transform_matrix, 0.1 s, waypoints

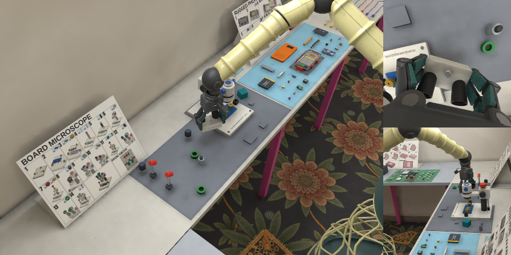R 810 -277 95, 1 0 -100, 84 55 1, 92. Camera 677 794 1204, 13 -67 -73, -98 -20 0
matrix: -0.549 0.836 0.007 0.810 0.836 0.549 -0.001 -0.277 -0.005 0.005 -1.000 0.095; gripper: 0.092

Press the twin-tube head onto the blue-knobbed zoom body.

matrix: -0.097 0.995 -0.002 0.803 0.995 0.097 -0.002 -0.303 -0.002 -0.002 -1.000 0.165; gripper: 0.083
